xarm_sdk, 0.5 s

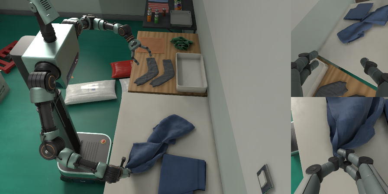R 464 -419 82, 18 44 -88, 96 -25 7, 0, tips 0 2 142, 12 4 147, -12 -3 144. L 519 281 361, 61 -51 -61, -80 -42 -43, 89, tips 0 54 145, 12 -52 147, -12 -53 147. Base. Camera 602 -953 1336, -4 67 -74, 100 7 1
right.set_servo_cartesian([464.1, -419.1, 82.4, 175.3, -28.3, 77.5])
right.set_gripper_position(0)
right.move_thumb(0.0, 2.5, 142.4)
right.move_index(11.5, 3.5, 147.1)
right.move_middle(-11.5, -2.9, 144.1)
left.set_servo_cartesian([518.7, 280.6, 361.3, -144.6, -41.6, -87.1])
left.set_gripper_position(600)
left.move_thumb(0.0, 53.6, 145.5)
left.move_index(11.5, -52.5, 146.9)
left.move_middle(-11.5, -52.5, 146.8)
base.move(0.0, 0.0, 0.0)

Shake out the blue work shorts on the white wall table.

right.set_servo_cartesian([437.2, -459.9, 38.6, 178.6, -24.7, 76.3])
right.move_thumb(0.0, 25.6, 124.9)
right.move_index(11.5, -21.7, 131.8)
right.move_middle(-11.5, -21.0, 132.6)
left.set_servo_cartesian([518.7, 280.7, 361.3, -144.7, -41.7, -87.1])
left.move_thumb(0.0, 53.1, 145.5)
left.move_index(11.5, -52.8, 146.8)
left.move_middle(-11.5, -52.9, 146.7)
base.move(0.0, -0.1, 0.0)
